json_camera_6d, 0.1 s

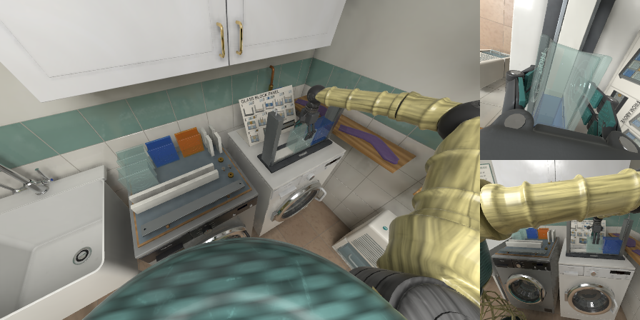R 368 -160 939, 0 66 75, -49 -65 58, 80. Base. Head -8 48. Camera 1592, 0 -67 -75
{"arm": {"position": [0.368, -0.160, 0.939], "rotation": [-0.869, 0.371, -0.327, -0.494, -0.649, 0.578], "gripper": 0.080}, "base": [0.000, 0.000, 0.000], "head": [-0.141, 0.841]}

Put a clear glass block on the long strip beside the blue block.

{"arm": {"position": [0.367, -0.161, 0.936], "rotation": [-0.870, 0.371, -0.324, -0.493, -0.649, 0.579], "gripper": 0.070}, "base": [0.000, 0.000, 0.000], "head": [-0.141, 0.840]}
